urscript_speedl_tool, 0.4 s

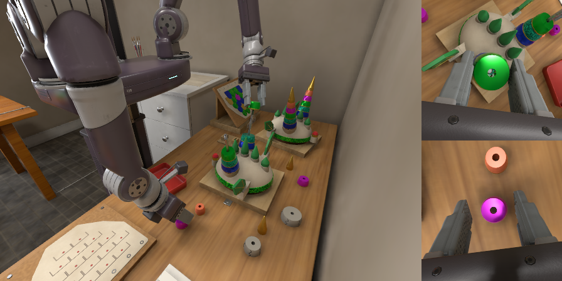R -95 441 356, 30 88 37, 78 -1 -62, 51. L 140 230 619, -2 77 -64, -96 -18 -19, 42. Base. Camera 1251, -1 51 86, 100 3 0

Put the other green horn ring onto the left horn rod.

speedl(in_tool([-0.025, -0.002, 0.045, -0.01, 0.00, 0.00]), a=5) # right
rq_move(118) # right
speedl(in_tool([-0.054, 0.000, 0.102, 0.00, 0.00, 0.00]), a=5) # left
rq_move(169) # left
set_base([0.000, 0.000, 0.000])
